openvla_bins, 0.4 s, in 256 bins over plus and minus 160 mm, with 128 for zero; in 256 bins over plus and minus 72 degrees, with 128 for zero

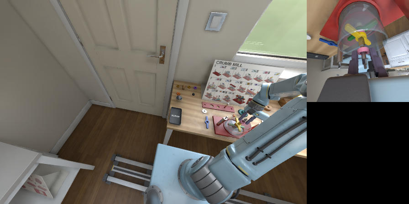R 523 102 605, -30 80 52, 74 54 -40, 26. Base. Camera 660, 0 -60 -80

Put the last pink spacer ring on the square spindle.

128 142 146 128 128 128 0 128 128 128
